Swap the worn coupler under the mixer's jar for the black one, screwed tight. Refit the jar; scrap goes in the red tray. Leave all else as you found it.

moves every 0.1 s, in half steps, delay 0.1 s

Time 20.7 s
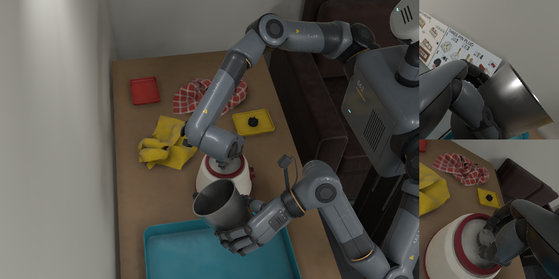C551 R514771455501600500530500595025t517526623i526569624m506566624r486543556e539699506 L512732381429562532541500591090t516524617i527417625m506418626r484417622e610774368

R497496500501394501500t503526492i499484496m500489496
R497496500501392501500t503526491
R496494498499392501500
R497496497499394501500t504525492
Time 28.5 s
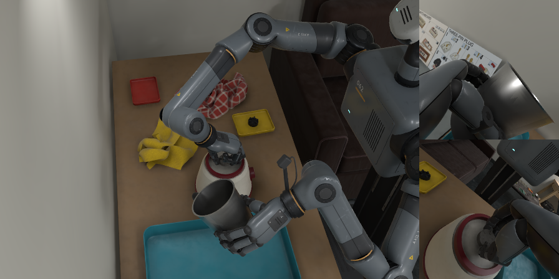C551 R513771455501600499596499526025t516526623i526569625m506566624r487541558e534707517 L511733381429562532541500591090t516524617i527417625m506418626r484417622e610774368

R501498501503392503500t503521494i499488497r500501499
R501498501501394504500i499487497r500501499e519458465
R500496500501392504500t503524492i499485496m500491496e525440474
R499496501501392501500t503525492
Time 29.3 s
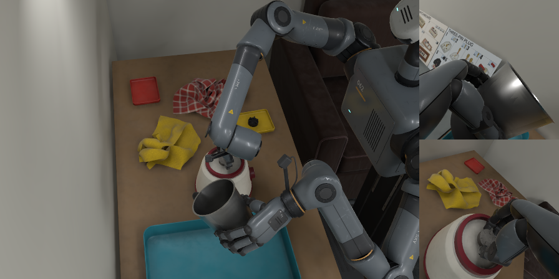C551 R514771455501600500471500596025t516526623i526569625m506566624r486543556e542690507 L512732381429562533541500591090t516524617i527417625m506418626r484417622e610774368

R499496499500394500500
R497494497500392500500 L501498499
R497494497499392501500t504524492m500490496
R499494496499392501500
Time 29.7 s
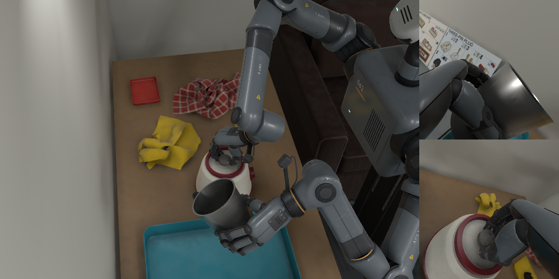C551 R514771456501600501411500545025t516526623i526569625m506566624r486543556e544682519 L512732381429562533541500591090t516524617i527417625m506418626r484417622e610774368

R499494496499392501500t505523493i499486496
R499494496499392499500
R499494496499400499500
R499494496499438501500t505523493i499487496m500492497
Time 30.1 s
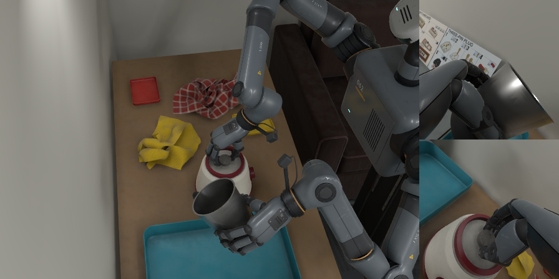C551 R513771456501600501405501468025t516525623i525569625m506566624r486543556e546683540 L512732381429562533541500591090t516524617i527417625m506418626r484417622e610774368

R502494496497478503500
hold
Rt503523493
R501498499500500500500
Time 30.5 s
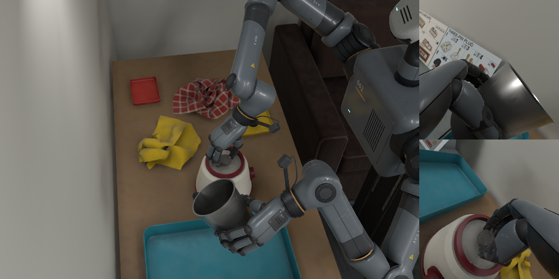C551 R513771456499600501413500451025t517525623i525569624m506565624r486543556e547685547 L512732381429562532541500591090t516524617i527417625m506418626r484417622e610774368

hold
R501498499
hold
R500500500500500500500
hold
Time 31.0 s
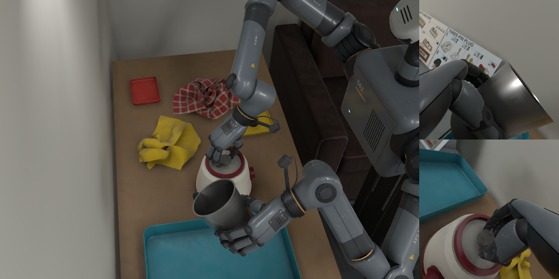C551 R513771456499600501413500451025t517525623i526569624m506565624r486543556e547685547 L512732381429562532541500591090t516524617i527417625m506418626r484417622e610774368

hold
hold
R501498499t503521494i499488497
R500496497499502499500t501510498i500494499m500497499
R502494496497502497500t500499500i500501500m500501500
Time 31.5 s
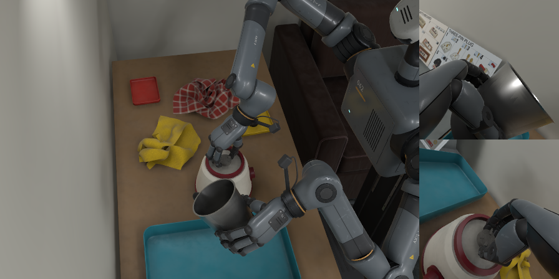C551 R513771456499600501413500451025t517525623i526569625m506565624r486543556e547685547 L512732381429562532541500591090t516524617i527417625m506418626r484417622e610774368

R502494496
R502496496497508500500t500499500i500502500m500502500
R503498497499544499500t501499500i500502500m500502500
R503498497499584499500t501499500i500504500m500503500
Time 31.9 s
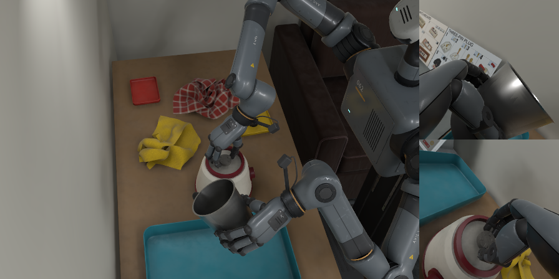C551 R513771455500600500410500457031t516521624i526570625m506568624r486543556e547685547 L512732381429562532541500591090t516524617i527417625m506418626r484417622e610774368

R502498496500604500500t501492500i501509500m500510500r500499504e487478402
R501498499501608501500t501491500m500510500r500497506
R501500501501610501500t500494500i500504500r500498508
R501502501500610500500t500498500i500501500
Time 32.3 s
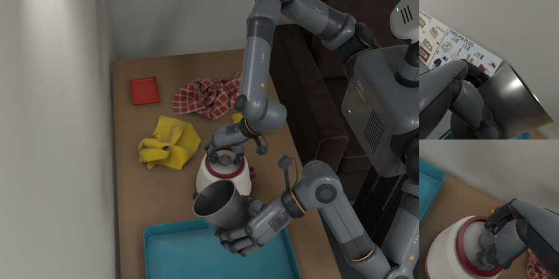C551 R513771455500600500404500529047t517514624i526579625m506578625r487541561e545682530 L512733380429562532541500591090t516524617i527417625m506418626r484417622e610774368

R501502501500610500500t500501500r500500504
R501500501500608500500e492530428
R501502501500608500500r500500502
R501502501500608500500
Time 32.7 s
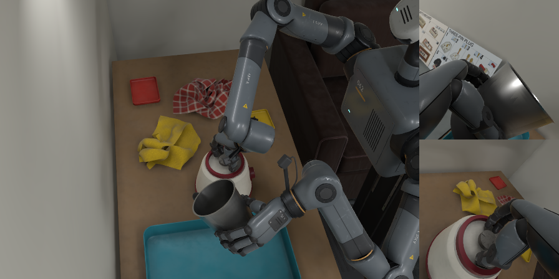C551 R513771455500600499456500590048t517514624i526579625m506579625r487540566e542687512 L512733381429562532541500591090t516524617i527417625m506418626r484417622e610774368

R503502503500606500500
R501500504499604499500e492532477
R500500503499606499500
R500500500499606499500e489532505
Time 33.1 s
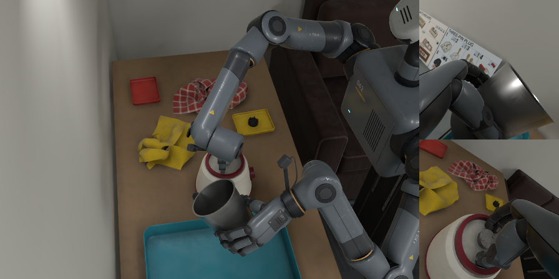C551 R513771455500600500534500594048t517515624i526579625m506579625r487540567e540696505 L512733381429562532541500591090t516524617i527417625m506418626r484417622e610774368

R501502501499606499500
R500500503499606501500
R498500504499606501500
R500500503497606500500
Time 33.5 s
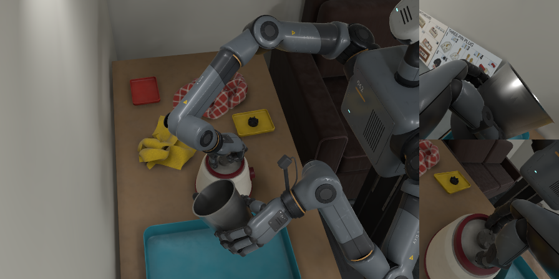C551 R513771455500600501591500542048t517515624i526579625m506579625r487540567e537702509 L512733381429562532541500591090t516524617i527417625m506418626r484417622e610774368

R500500503497606500500
R500500503497608500500
R501500501497608500500
R503498503496606501500
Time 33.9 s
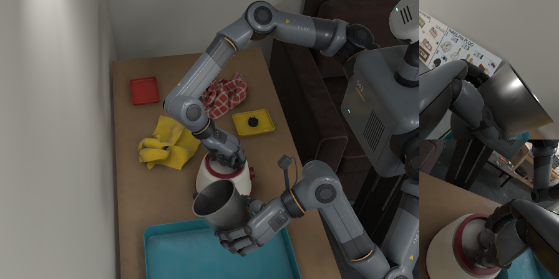C551 R513771455500600501593500463048t517515624i526579625m506579625r487540567e535703526 L512733381429562533541500591090t516524617i527417625m506418626r484417622e610774368

R503498503496606501500e529468594
R501498501497608503500
R501496501497606503500
R501496501496598501500
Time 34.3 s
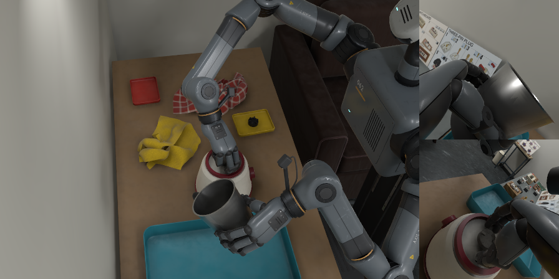C551 R513771455500600502538501408048t517515624i526579625m506579624r487540567e541697545 L512732381429562532541500591090t516524617i527417625m506418626r484417622e610774368

R503496500496562501500
hold
hold
hold
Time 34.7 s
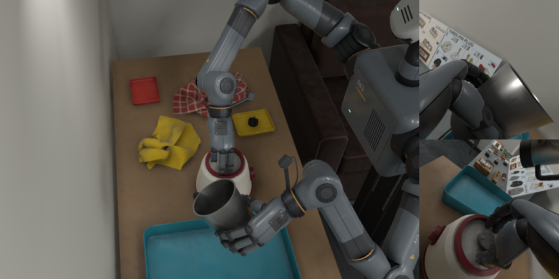C551 R513771455501600500502500400048t517515624i526579625m506579624r487540567e546691551 L512732381429562532541500591090t516524617i527417625m506418626r484417622e610774368

R501500501t500503500i500497500m500497500
Rt500509500i499492500m500492500
Rt500512500i499488500m500488500
Rt500511500i499489500m500489500
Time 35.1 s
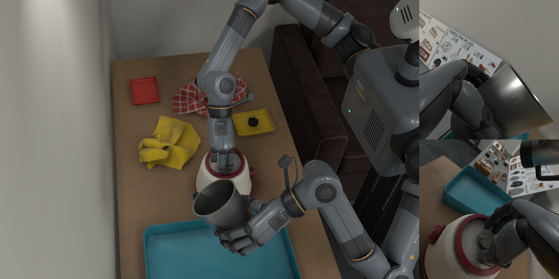C551 R513771455500600500502500400038t517519624i526574625m506574625r487540567e546691552 L512732381429562532541500591090t516524617i527417625m506418626r484417622e610774368

Rt500508498i500496499m500497499r500500499
R500500500500494500500t502520494i499492497m500494497r500500497
R500502500501456501500t503532488i499486495m500489494
R501500499501416501500t503533487i499484495m500487494r500500497
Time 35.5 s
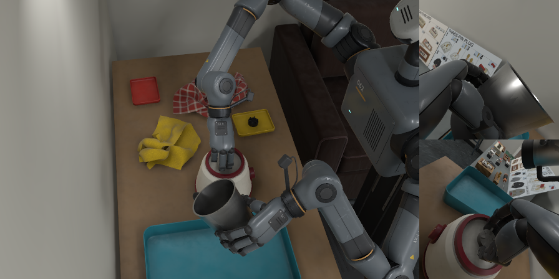C551 R513771455500600500508500400027t517525623i526569624m506568624r487540565e546691552 L512732381429562532541500591090t516524617i527417625m506418626r484417622e610774368

R501500499501396499500t503535485i499482494m500485493r500500497
R501500499501392499500r500500497e462536423
R503500497501392499500t504534486r500500497
R503500497503392500500t504533486r500500497
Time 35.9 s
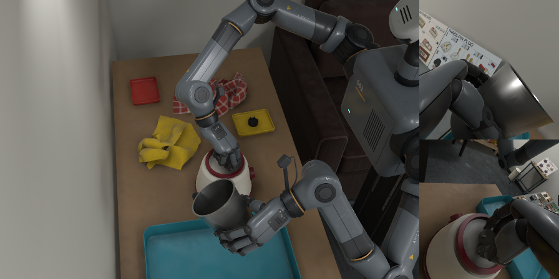C551 R513771455500600500574500433026t517527623i526569624m506568623r487540561e539700541 L512733381429562532541500591090t516524617i527417625m506418626r484417622e610774368

R503500497501392501500
R504498499501392501500t504532487i499483495m500486495r500501497
R504498499503392500500e503502407
R504498499503390500500
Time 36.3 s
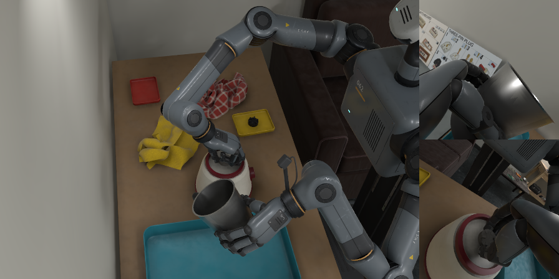C551 R513771455500600499600500506026t517526623i526569624m506568623r487541558e535705522 L512733381429562532541500591090t516524617i527417625m506418626r484417622e610774368

R504498499503392500500t504531488i499484496r500501499
R504498499501392501500
R504498499503392503500t503530488m500487495r500501499
R503498500503390503500i499484495e519456476
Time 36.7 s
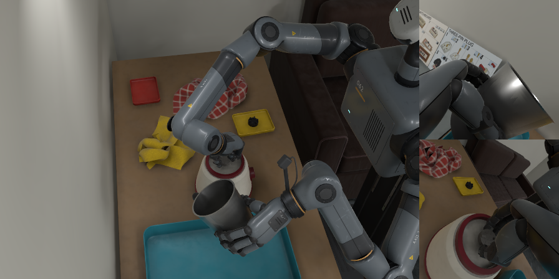C551 R513771455501600499565500576026t517526623i526569624m506568623r487542557e537703508 L512733381429562532541500591090t516524617i527417625m506418626r484417622e610774368

R503498500501392501500t503529489
R501496501501392501500
R501496501501392501500
R500496500501392501500
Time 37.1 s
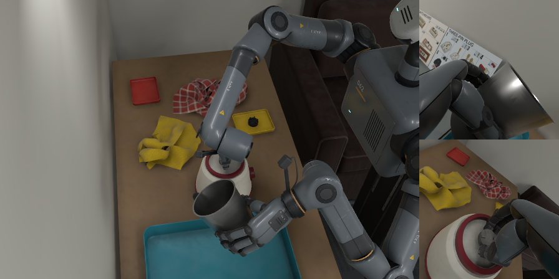C551 R513771455500600500490500600026t517526623i526569624m506568623r486542556e540693506 L512733381429562532541500591090t516524617i527417625m506418626r484417622e610774368

R500496500501394501500e516452546
R500496500501394501500
R499496499500394500500
R497496500500394500500
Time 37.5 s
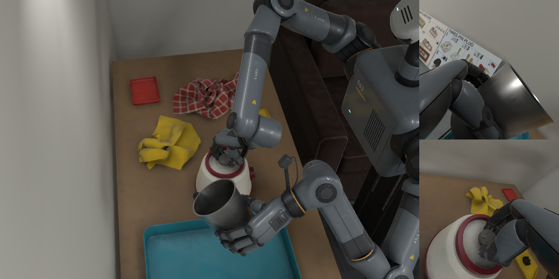C551 R514771455500600500422500562026t517526623i526569624m506569623r486542556e543684516 L512732381429562533541500591090t516524617i527417625m506418626r484417622e610774368

R497496500500394500500
R497496500501394501500e514496597
R497496500500394500500
R497496500500402500500t504530488
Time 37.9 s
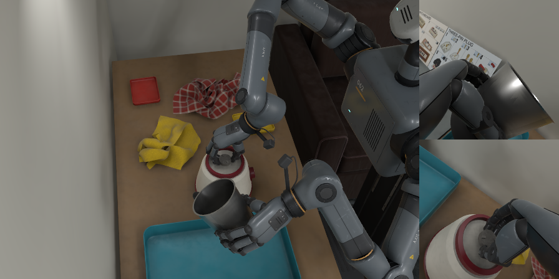C551 R514771455500600501401500487026t516526623i526569624m506568623r486542556e546682535 L512732381429562533541500591090t516524617i527417625m506418626r484417622e610774368

R496494498499438501500
hold
hold
hold
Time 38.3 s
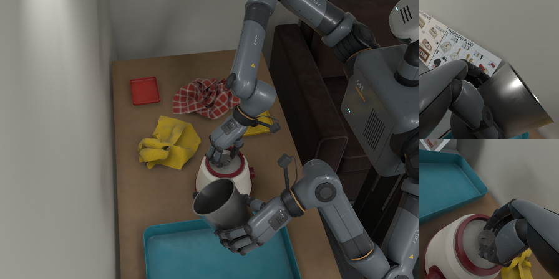C551 R514771455500600501413500451026t517526623i525568624m506568623r486542556e547685547 L512732381429562532541500591090t516524617i527417625m506418626r484417622e610774368

R500500500500500500500t504532488
hold
hold
hold
R500500500500500500500
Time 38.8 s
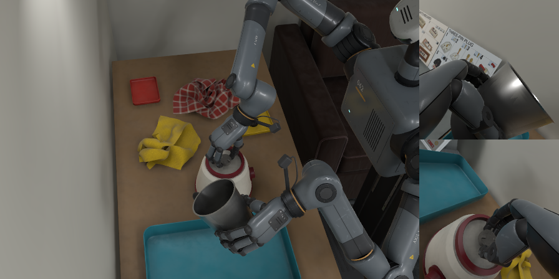C551 R514771455499600501413500450026t517526623i525568624m506568623r486542556e547685547 L512732381429562532541500591090t516524617i527417625m506418626r484417622e610774368

hold
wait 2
Rt504530490
R499498499499502499500t502515496i499493498m500494498
R497496497t500499500i500501500m500500501
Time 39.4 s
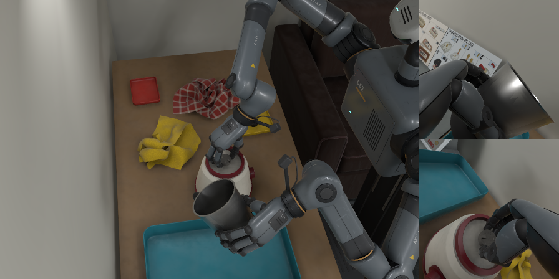C551 R514771455500600501413500450026t517526623i525568624m506568623r486542556e547685547 L512732381429562532541500591090t516524617i527417625m506418626r484417622e610774368

Rm500501500
R500496497499508501500t500499500i500502500m500502500
R501496499499546499500i500502500m500503499
R501498499499586499500t501499499i500504500m500504500
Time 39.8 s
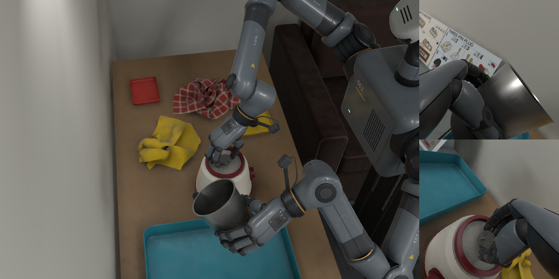C551 R513771455500600500410500456031t516522623i526570624m506569624r486542556e547685547 L512732381429562532541500591090t516524617i527417625m506418626r484417622e610774368

R500500497500604500500t501491500i501509501m500509501r500499504e487480402
R500500497501608501500t501490500r500498506
R501498499501608501500t500493501i500504501r500498508
R501500501500608500500t500499501i500501500
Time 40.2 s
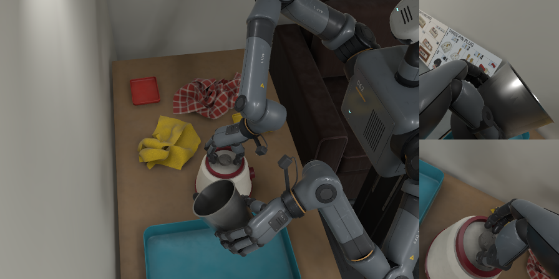C551 R513771455500600500405501530048t517514623i526579625m506578625r487541561e545682529 L512733380429562532541500591090t516524617i527417625m506418626r484417622e610774368

R503502503500608500500r500500504e491524418
R503502503500608500500
R503500500500608500500t500501500r500500502
R501500501501606499500
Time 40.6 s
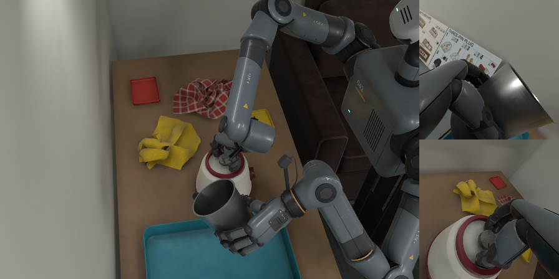C551 R513771455500600499456500590048t517514624i526579625m506579625r487540566e542687512 L512732381429562532541500591090t516524617i527417625m506418626r484417622e610774368

R500502503500606497500
R500502503499606499500
R501500501499606501500e487540495
R501500501499606501500
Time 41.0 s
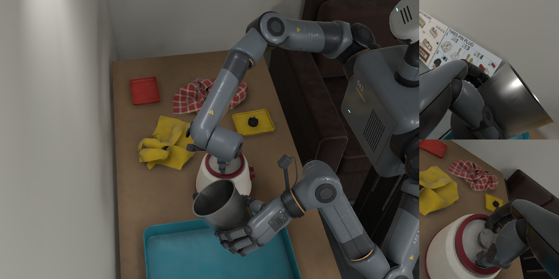C551 R513771455500600500534500594048t517515624i526579625m506579625r487540567e539697506 L512733381429562532541500591090t516524617i527417625m506418626r484417622e610774368

R501500501499606499500
R500500503499606499500
R498500504499606501500e486516558
R500502503499606501500
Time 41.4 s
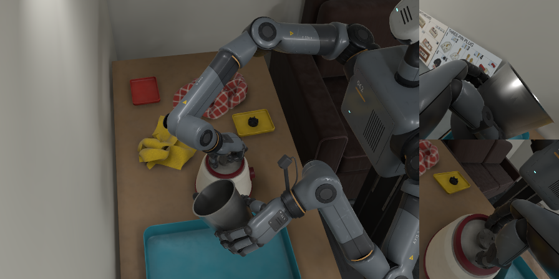C551 R513771455500600501591500541048t517515624i526579625m506579625r487540567e536705510 L512733381429562532541500591090t516524617i527417625m506418626r484417622e610774368

R501500501497606500500e496496583
R501498501497606500500
R500498503496606501500
R500500503496608501500
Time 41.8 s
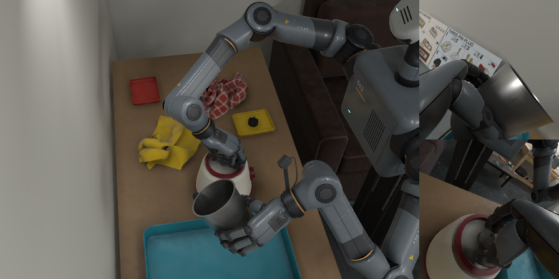C551 R513771455500600501593500464048t517515624i526579625m506579625r487540567e535705526 L512733381429562533541500591090t516524617i527417625m506418626r484417622e610774368

R500498503496608501500e529470594
R503498503496606501500
R504496502497606503500
R503496500497598503500
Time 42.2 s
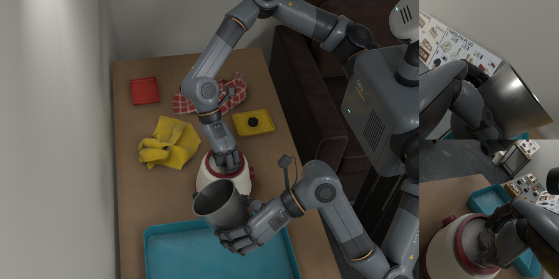C551 R513771455501600501539501408048t517515624i526579625m506579625r487540567e540699546 L512732381429562532541500591090t516524617i527417625m506418626r484417622e610774368

R503496500496562501500
hold
hold
hold
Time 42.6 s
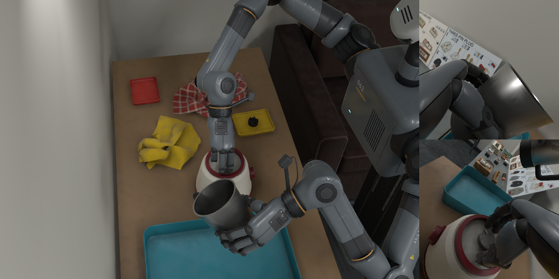C551 R513771455501600500502500400048t517515624i526579625m506579625r487540567e546692552 L512732381429562532541500591090t516524617i527417625m506418626r484417622e610774368

Rt500503500i500497500m500497500
Rt500509500i499491500m500492500
Rt500512500i499488500m500488500
Rt500508500i499492500m500492500
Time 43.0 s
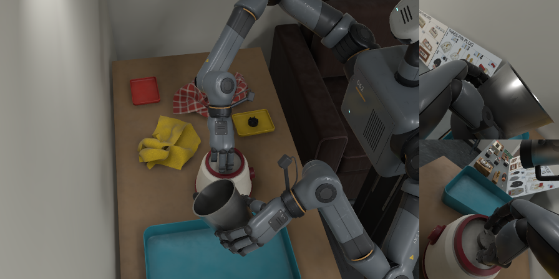C551 R513771455500600500502500400037t517520624i526573625m506574625r487540567e546692553 L512732381429562532541500591090t516524617i527417625m506418626r484417622e610774368

Rt501510498i500495499m500495499r500500499
R500500500500494500500t502522493i499490497m500492496r500500497
R501500499501456501500t503533487i499484494m500487494
R501500499501416501500t503528490i499485495m500489495r500500497
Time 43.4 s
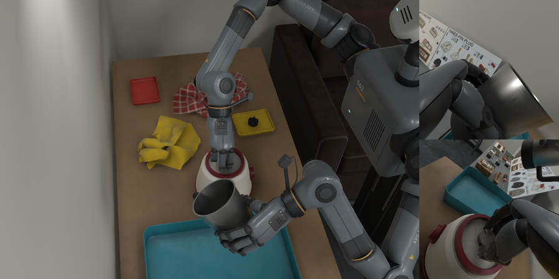C551 R513771455500600500508500400026t517526623i526569625m506567624r487540565e546693553 L512732381429562532541500591090t516524617i527417625m506418626r484417622e610774368

R501498499501396499500t503530489i499482495m500487495r500500497
R503498497501392499500t504533487i498480494m500485494r500500497e463532420
R503498497503392500500t504536485i498478493m500483493r500500497
R504498499501392501500t504534486i498479494m500485494r500500497
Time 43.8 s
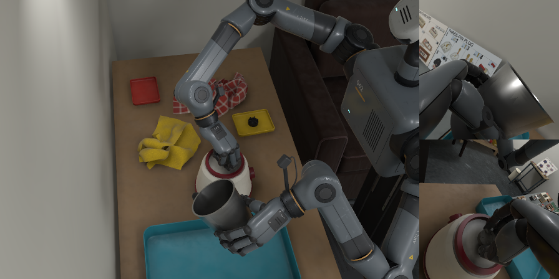C551 R513771455500600500574500433024t517527623i526569624m506566623r487540561e538702542 L511733381429562532541500591090t516524617i527417625m506418626r484417622e610774368

R504498499501392501500t504532487i498481494m500486495
R504498499503392500500t504530489i499483495m500488496r500501498
R504498499503392500500t504527490i499484495m500489496r500501498
R504498499503392500500t504525492i499485496m500490497
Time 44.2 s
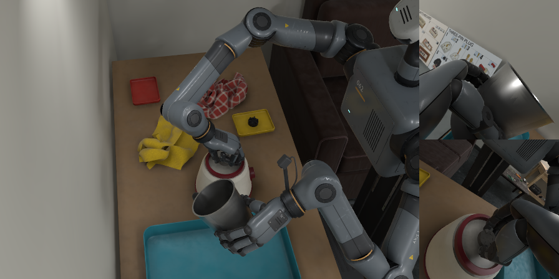C551 R513771455500600499600500506025t516526623i525569625m506566624r487541558e534706522 L512733381429562532541500591090t516524617i527417625m506418626r484417622e610774368

R503498500503392503500t503523493i499486496m500491497r500501499e515478431
R503498500503392503500t503522493i499487496m500492497
R503498500503392503500t502520494i499487497r500501499
R500498500501392501500i499488497m500493497e523448472
